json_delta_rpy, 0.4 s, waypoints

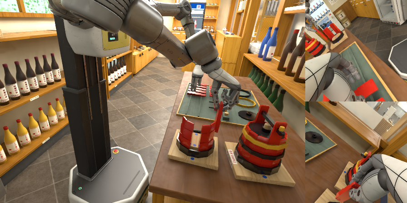R 635 -109 989, -3 0 -100, 97 26 -3, 5, tips 17 40 134, 26 62 135, 7 61 135, -11 47 60. L 447 368 863, 0 -1 -100, -14 99 -1, 37, tips 14 -24 134, 25 -77 135, 7 -77 135, -11 -43 72. Base. Camera 641 -735 1267, -36 83 -43, 91 42 4

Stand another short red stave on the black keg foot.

{"right": {"position": {"x": -4.8, "y": -29.4, "z": -19.2}, "rotation": {"roll": -0.7, "pitch": -0.1, "yaw": -7.5}, "grip": 0.00, "thumb": {"thumb_x": -1.0, "thumb_y": 17.0, "thumb_z": -6.0}, "index": {"index_x": -1.7, "index_y": -8.9, "index_z": -2.7}, "middle": {"middle_x": -0.5, "middle_y": -7.7, "middle_z": -3.6}, "ring": {"ring_x": 0.0, "ring_y": -0.6, "ring_z": 0.1}}, "left": {"position": {"x": -0.3, "y": -1.2, "z": 0.0}, "rotation": {"roll": 0.1, "pitch": -0.1, "yaw": -0.1}, "thumb": {"thumb_x": 0.1, "thumb_y": 0.3, "thumb_z": 0.0}, "index": {"index_x": -0.7, "index_y": -0.1, "index_z": 0.0}, "middle": {"middle_x": 0.0, "middle_y": -0.5, "middle_z": 0.7}, "ring": {"ring_x": 0.0, "ring_y": 0.0, "ring_z": 0.5}}}
